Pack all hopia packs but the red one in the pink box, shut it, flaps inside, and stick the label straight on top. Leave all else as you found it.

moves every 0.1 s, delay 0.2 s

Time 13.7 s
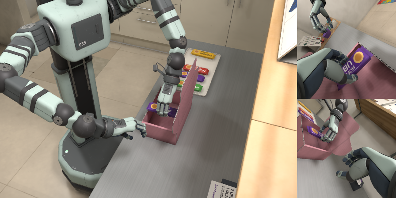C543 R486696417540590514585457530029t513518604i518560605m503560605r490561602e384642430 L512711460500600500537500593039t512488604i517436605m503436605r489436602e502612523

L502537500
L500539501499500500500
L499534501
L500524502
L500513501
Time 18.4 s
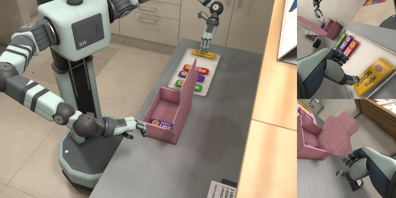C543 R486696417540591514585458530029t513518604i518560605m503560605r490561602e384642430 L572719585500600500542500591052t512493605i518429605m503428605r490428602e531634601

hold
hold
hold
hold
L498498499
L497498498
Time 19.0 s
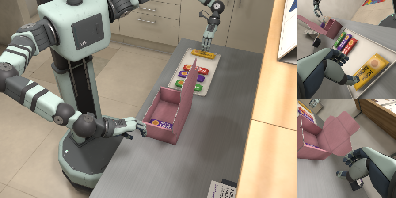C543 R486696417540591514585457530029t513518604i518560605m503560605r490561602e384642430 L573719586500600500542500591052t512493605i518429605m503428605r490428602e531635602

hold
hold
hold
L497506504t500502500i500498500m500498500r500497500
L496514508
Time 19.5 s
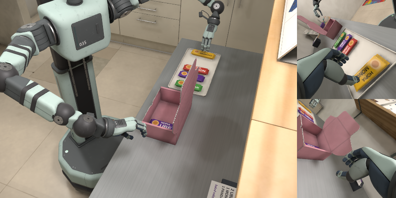C543 R486696417540591514585457530029t513518604i518560605m503560605r490561602e384642430 L573719586500600500542500591052t512493605i518429605m503428605r490428602e531634601

L496520510i500498500
L497521509
L497518505
L498513501
L498507497
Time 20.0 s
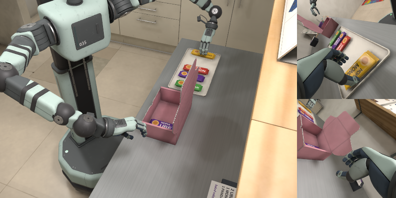C543 R486696417540591514585458530029t513518604i518560605m503560605r490561602e384642430 L572729590500600500542500591056t512495605i518427605m503427605r490426602e532640603

L497503496
L497502496
L497503497
L498504498
L498504500
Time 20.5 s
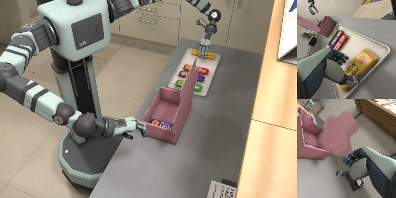C543 R486696417540591514585457530029t513518604i518560605m503560605r490561602e384642430 L571732588500600500542500591056t512495605i518427605m503427605r490426602e532643602

L498504501
Lt500498500
L499503501499500501500
hold
hold
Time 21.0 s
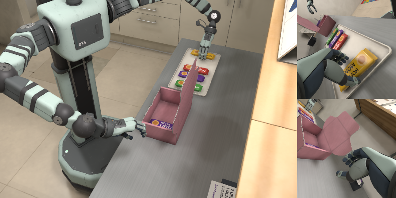C543 R486696417540590514585457530029t513518604i518560605m503560605r490561602e384642430 L571733588501600501542498591057t513497604i518427605m503427605r490426602e533643601

Lt499496500i500502500m500502500r500502500
Lt499493500i500506500m500505500r500506500
Lt499490500i500509500m500509500r500509500
L498503501t500488500i500505500m500505500r500505500
Lt500495500i500505500m500505500r500505500
Lt500501500i500501500m500501500r500505500
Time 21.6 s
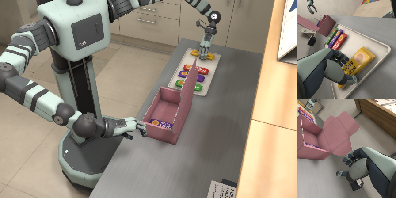C543 R486696417540591514585458530029t513518604i518560605m503560605r490561602e384642430 L571734588500600501542499591042t513488604i518434605m503433605r490433602e533644602

Lt500496500i500504500m500502500r500506500
Lt500490499i500505499m500502499r500501500
L498498500t501486498i500507499m500503499r500502500
L498493500i500506499
L498487499t500487498i500508499m500504499
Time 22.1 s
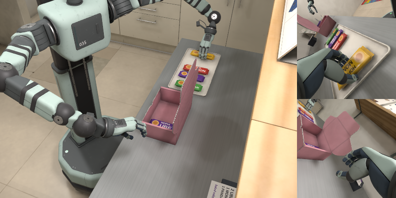C543 R486696417540591514585457530029t513518604i518560605m503560605r490561602e384642430 L571734588500600500542500591040t513488604i518436605m503435605r490435602e532644602

L495481493
L490477485
L484477472r500503499
L477481460
L473483452500499500500e497462461
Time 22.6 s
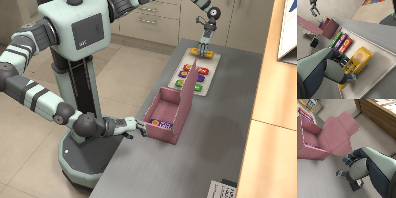C543 R486696417540591514585458530029t513518604i518560605m503560605r490561602e384642430 L569726583500600500542500591039t513487604i518435605m503435605r490436602e532636599

L471485449
L470486449500499501500
L469487448
L470487448499499500500
L471486448
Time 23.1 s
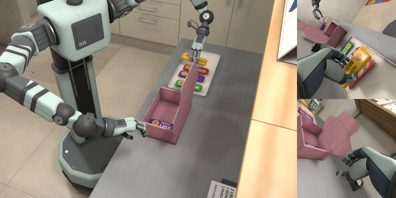C543 R486696417540591514585457530029t513518604i518560605m503560605r490561602e384642430 L554717556500600501540499592039t512487604i518435605m503435605r490439601e530617577

L471486448500499500500
L470487448
L471488447499499500500
L474491447499499500500
L476495446
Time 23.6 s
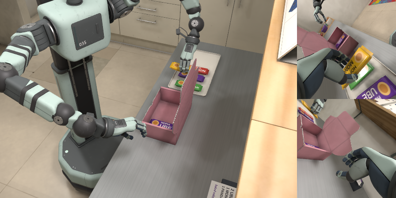C543 R486696417540590514585457530029t513518604i518560605m503560605r490561602e384642430 L538711527500600501539499592039t512487604i518435605m503435605r490439601e520605559

L478499445
L479501443
L480502445
L480501447
L482501453499499501500
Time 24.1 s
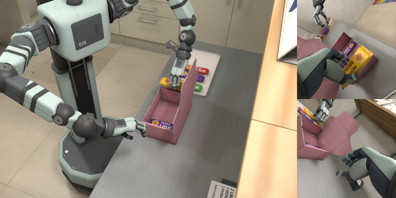C543 R486696417540590514585457530029t513518604i518560605m503560605r490561602e384642430 L526710496500600501538499593039t512487604i518435605m503435605r490439601e512603542

L487501466
L492500479t502487498i499509499m501504500
L496499491
L499499499
hold
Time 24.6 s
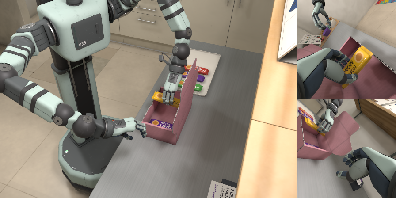C543 R486696417540590514585457530029t513518604i518560605m503560605r490561602e384642430 L518710476500600500537500593039t513487604i518435605m503435605r490439601e506607531

hold
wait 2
L500499502
L501500503
hold
hold
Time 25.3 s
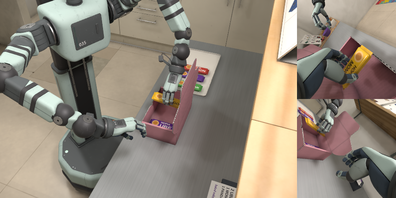C543 R486696417540590514585457530029t513518604i518560605m503560605r490561602e384642430 L518710476500600500537500593039t513487604i518435605m504435605r490439601e506607530

L500499501
hold
L500500500500502500500
L502502499500505500500
L503508499500507500500
L503518499500506500500
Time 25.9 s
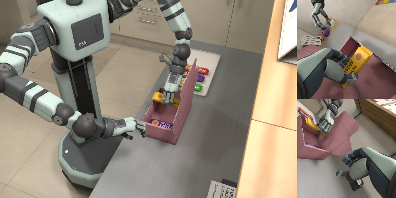C543 R486696417540590514585457530029t513518604i518560605m503560605r490561602e384642430 L519711476500600500539500592039t513487604i518435605m504435605r490439601e507608530

L502527499500504500500
L500533500
L500533501
L500528502
L499521502
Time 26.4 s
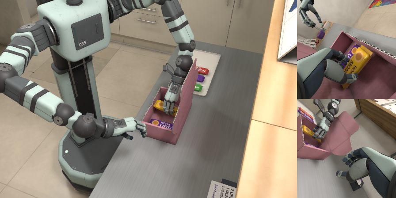C543 R486696417540590514585457530029t513518604i518560605m503560605r490561602e384642430 L520724475500600501547500589039t513487604i518435605m504435605r490439601e511618526

L499513501
L500507501
L500504502t499487498r500500501
hold
hold
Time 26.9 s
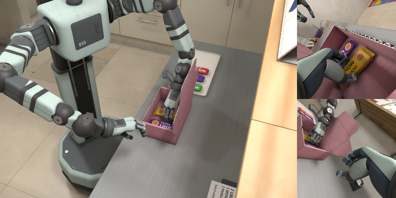C543 R486696417540590514585457530029t513518604i518560605m503560605r490561602e384642430 L520732475500600500547500589039t514488604i517436605m504436605r490439601e514626524

L500502502t500493499i500504499m500502499
L500500502t500499500i500501500m500501500r500499500
L500500502t500501500i500499500m500499500
Li500499500m500499500
Li500499500m500498500r500498500
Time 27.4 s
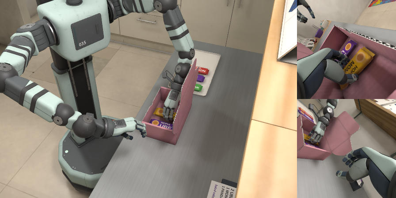C543 R486696417540590514585457530029t513518604i518560605m503560605r490561602e384642430 L520732475500600500546500589041t514489604i517435605m504435605r490439601e514626524

L500498502t500501500i500499500r500497500
L500492501t500504500i500495500m500495500r500493500
L499483501t500505500i500494500m500495500r500491501
L498470503t499503500r500492501
L499460507i500498500
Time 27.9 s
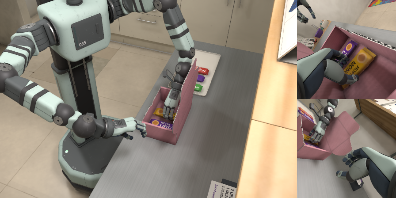C543 R486696417540590514585457530029t513518604i518560605m503560605r490561602e384642430 L520730475500600500546500589047t514491604i518431605m504432605r490435601e514625524

L502459516
L507465526
L513477539
L517489550
L519495556
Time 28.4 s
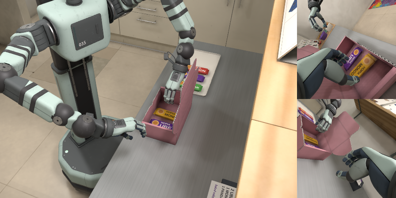C543 R486696417540590514585457530029t513518604i518560605m503560605r490561602e384642430 L522711484500600500546500589052t513494604i518428605m504429605r490428602e510609532

L520497558
L521500556500500499500
L523503554500499499500
L529508549501498500500
L534513543501496500500
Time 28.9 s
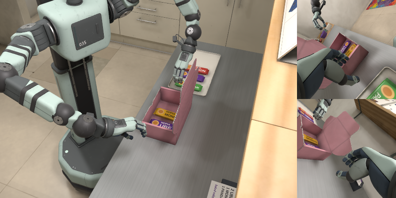C543 R486696417540590514585457530029t513518604i518560605m503560605r490561602e384642430 L535710517500600499546500589052t513494604i518428605m504429605r490428602e518605552

L535518536500495500500
L532518528500495500500
L525514520500496500500
L515508512500497500500
L506503505
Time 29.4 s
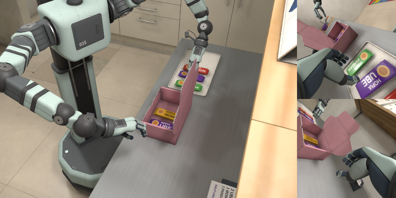C543 R486696417540591514585457530029t513518604i518560605m503560605r490561602e384642430 L551718534500600500539500592052t513494604i518428605m504429605r490428602e527613562

hold
hold
hold
hold
hold
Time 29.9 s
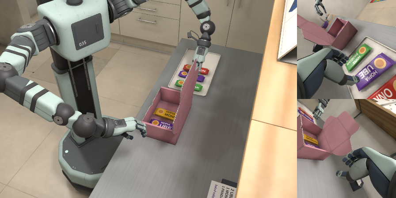C543 R486696417540590514585457530029t513518604i518560605m503560605r490561602e384642430 L554719536500600500537500593052t513494604i518428605m504429605r490428602e530617565

L498499500
hold
L498499500
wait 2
L496506506500501500500t500501500i500499500m500498500r500498500
L494513512500502500500
L493517515500503499500
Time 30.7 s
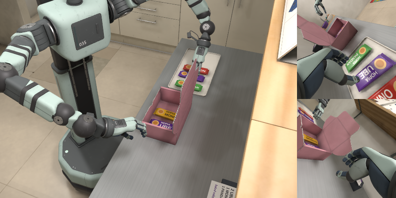C543 R486696417540590514585457530029t513518604i518560605m503560605r490561602e384642430 L554719536500600500537500593052t513494604i518428605m504429605r490428602e530617565

L493520515
L495520509500501500500
L497517503
L499514501
L499512500
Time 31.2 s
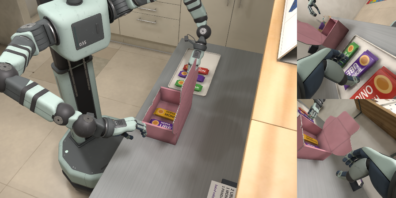C543 R486696417540590514585457530029t513518604i518560605m503560605r490561602e384642430 L551729542500600500541500591054t513494604i518427605m504427605r490427602e533623566

L499506500
hold
hold
Lt500498500i500501500m500502500r500502500
Lt500494500i500505500m500505500r500506500
Li500508500m500508500
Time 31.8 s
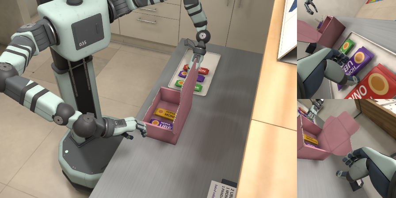C543 R486696417540590514585457530029t513518604i518560605m503560605r490561602e384642430 L551734542500600500541500591054t513494604i518427605m504427605r490427602e534627566

Lt500495500i500504500m500505500r500505500
Lt500496500i500505500m500505500r500505500
Lt500496500i500504500m500504500r500505500
Lt500497500i500502500m500501500r500506500
Lt500492499i500503499m500501499
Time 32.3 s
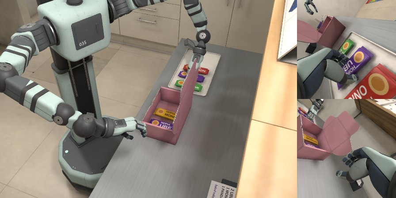C543 R486696417540590514585457530029t513518604i518560605m503560605r490561602e384642430 L551734542500600500541500591042t513489604i518434606m504434605r490434602e534627566

L499500501t500486498i500505499m500502499r500501500
Li500506499
L499498501t500486498i500507499m500504499r500501500
L499494500i500508499
L498489499
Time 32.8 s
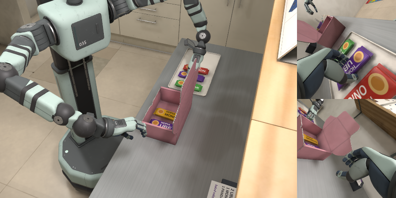C543 R486696417540590514585457530029t513518604i518560605m503560605r490561602e384642430 L551734542500600500541500591040t513488604i518435605m504435605r489435602e534627566

L495480496
L491472490
L483469479500499500500
L476468470
L471469463500499500500
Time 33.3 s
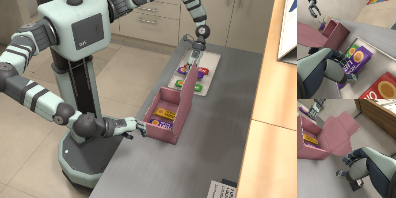C543 R486696417540591514585457530029t513518604i518560605m503560605r490561602e384642430 L547723537500600500540500592039t513488604i518436605m504435605r489435602e529616562

L469472459500498500500
L471478456
L474485453
L476492450
L478498446
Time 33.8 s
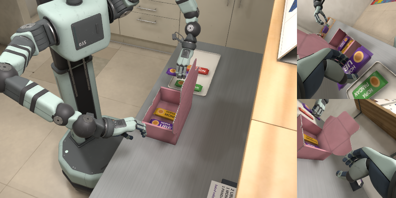C543 R486696417540590514585457530029t513518604i518560605m503560605r490561602e384642430 L533710516500600500538500593039t513488604i518436605m504435605r489435602e518604552

L479501445500499501500
L479501445
L479501445
L480501446
L480501449
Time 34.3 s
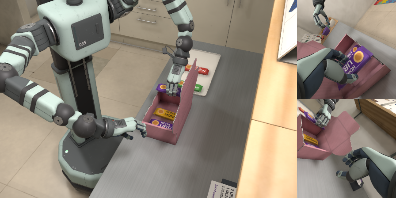C543 R486696417540590514585457530029t513518604i518560605m503560605r490561602e384642430 L521710486499600501537499593039t513488604i518436605m504435605r489435602e509605536

L482500454
L487500467
L492500480
L496499492
hold
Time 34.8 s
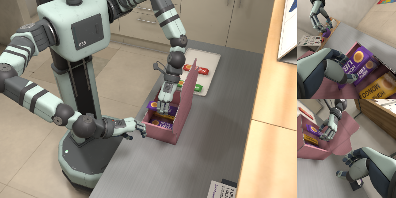C543 R486696417540590514585457530029t513518604i518560605m503560605r490561602e384642430 L512711462500600501537499593039t513488604i518436605m504435605r489435602e502611524

hold
hold
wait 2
L501499502
hold
L501500502
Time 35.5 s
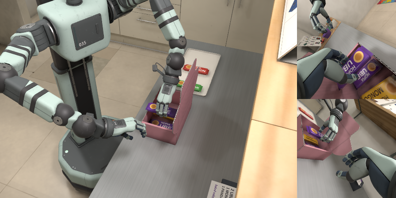C543 R486696417540590514585457530029t513518604i518560605m503560605r490561602e384642430 L512710460500600500537500593039t513488604i518436605m504435605r489435602e501611523

hold
hold
hold
L503504500500501500500t499487498m500504500r501503499
L506512498500502500500
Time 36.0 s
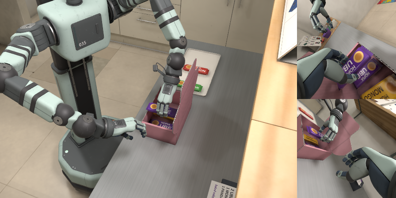C543 R486696417540590514585457530029t513518604i518560605m503560605r490561602e384642430 L512711460500600500537500593039t513488604i518436605m504435605r489435602e501611523

L505524499
L502533500499501500500
L500534501
L500529501
L499519501
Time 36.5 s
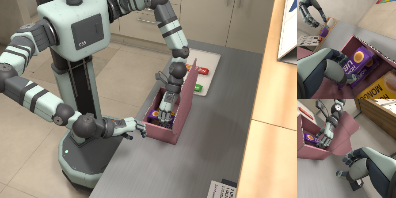C543 R486696417540590514585457530029t513518604i518560605m503560605r490561602e384642430 L514723459500600500539500592039t513488604i518436605m504435605r490436602e505620520

L499511502
L499505502
L500501501
hold
hold
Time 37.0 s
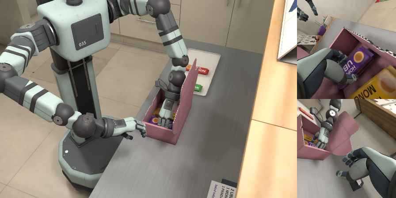C543 R486696417540590514585457530029t513518604i518560605m503560605r490561602e384642430 L514731459500600500539500592039t513488604i518436605m504436605r490436602e507627517

L500501501t500493500i500503500m500502500r500501500
Lt500499500i500499500m500500501r500500501
Lt500501500m500499500r500499500
Li500499500r500499500
Lt500501500i500499500m500499499r500499499
L500498502t500501500i500499500m500498500r500498500
L499491502t500505500i500495500m500495500r500495500
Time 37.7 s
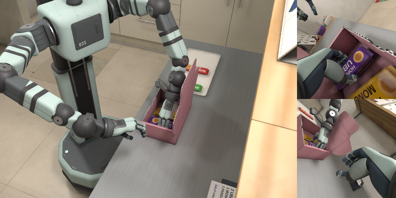C543 R486696417540590514585457530029t513518604i518560605m503560605r490561602e384642430 L514731459500600500539500592043t513490604i518434605m504434606r490435602e507628517

L499482502t500504500i500495500m500494500r500494500
L499469504t500502500m500496500
L500460509i500498500
L504462520
L509470532
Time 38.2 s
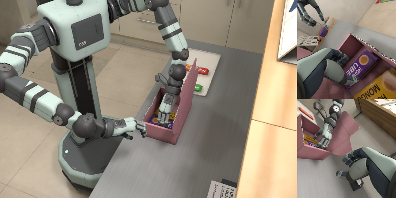C543 R486696417540590514585457530029t513518604i518560605m503560605r490561602e384642430 L514721460500600500539500592052t513493605i518429605m504429605r490429602e506621519

L516481546
L520492555
L521497559r499500500
L521498560501500500500
L521498561
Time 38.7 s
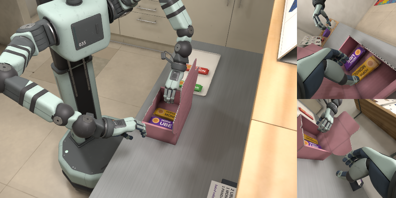C543 R486696417540590514585457530029t513518604i518560605m503560605r490561602e384642430 L522710483500600499539501592052t513493604i518429605m504429605r490428602e507607532

L522499560
L524503554
L527508547
L529516533500499500500
L529520518500498499500
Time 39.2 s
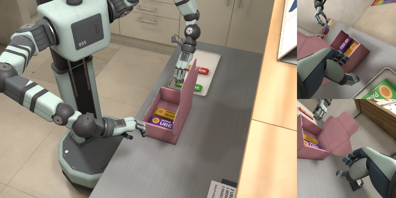C543 R486696417540590514585457530029t513518604i518560605m503560605r490561602e384642430 L534710514500600500539500592052t513493604i518429605m504429605r489428602e516604549

L524518508
L515513502500499500500
L506506500
L501501501
hold
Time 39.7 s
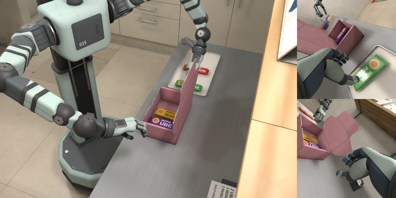C543 R486696417540591514585457530029t513518604i518560605m503560605r490561602e384642430 L547719521499600500537500593052t513493604i518429605m504429605r489428602e526614555

hold
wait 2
L499499499
L498499499
hold
hold
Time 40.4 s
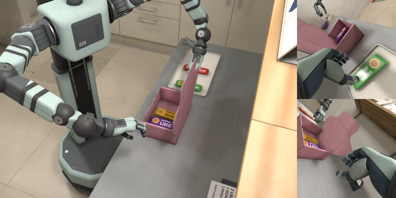C543 R486696417540590514585457530029t513518604i518560605m503560605r490561602e384642430 L547719521500600500537500593052t513493604i518429605m504429605r489428602e526615555

hold
L498507506t500502500i500497500m500498500r500497500
L498515511
L498520513i500498500m500498500
L498522511
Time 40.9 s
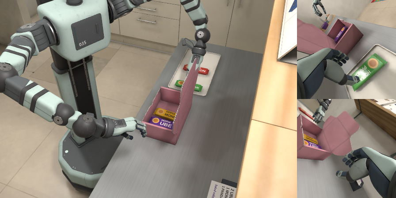C543 R486696417540590514585457530029t513518604i518560605m503560605r490561602e384642430 L546722522500600500537500593053t513494605i518427605m504428605r489427602e527615555

L498518506
L499513503
L500508503
L500504503
L500503504
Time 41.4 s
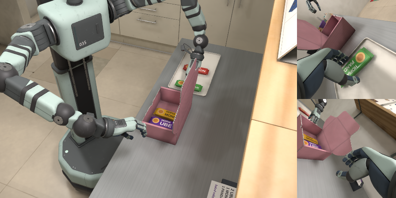C543 R486696417540590514585457530029t513518604i518560605m503560605r490561602e384642430 L546731526500600500537500593056t513495604i518426605m504426605r489426602e531623556

L500503504
L500504502
L499504501
L499503501
hold
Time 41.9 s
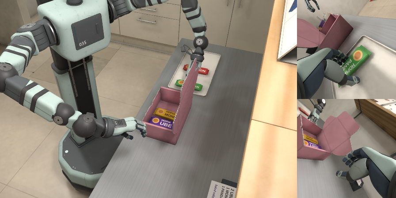C543 R486696417540590514585457530029t513518604i518560605m503560605r490561602e384642430 L547734527500600500537500593056t513495604i518426605m504426605r489426602e532626556

hold
Lt500498500i500502500m500502500r500502500
Lt500495500i500505500m500505500r500506500
Lt500491500i500508500m500509500r500509500
Lt500495500i500505500m500505500r500505500
Lt500496500i500505500m500505500r500505500
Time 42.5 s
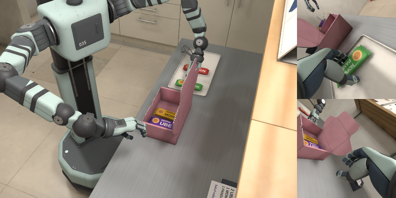C543 R486696417540590514585457530029t513518604i518560605m503560605r490561602e384642430 L547734527500600500537500593050t513492605i518429605m504429605r489429602e532626556

Lt500496500i500505500m500505500r500504500
Lt500501500i500501500m499500500r500504500
Lt500495500i500502500m500500499r500504500
Lt500489498i500504499m500501499r501500500
Lt501485498i500506499m500503499r501501500
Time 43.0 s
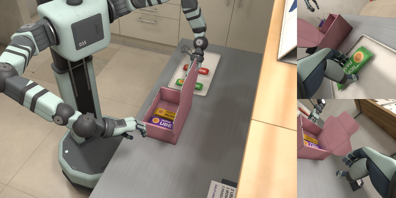C543 R486696417540590514585457530029t513518604i518560605m503560605r490561602e384642430 L547734527500600500537500593042t513489605i518434605m503434605r489436602e532626556

L499498500t501487498
L499494500t500487498i499508499m500505500
L498488500r500502500
L495478498
L490469495
L482463491
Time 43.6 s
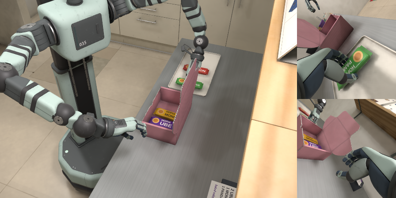C543 R486696417540591514585457530029t513518604i518560605m503560605r490561602e384642430 L547731527500600500537500593039t513487604i517435605m503435605r490435602e530621556

L474460485
L471465476
L472473468501501500500
L475485458
L478495450
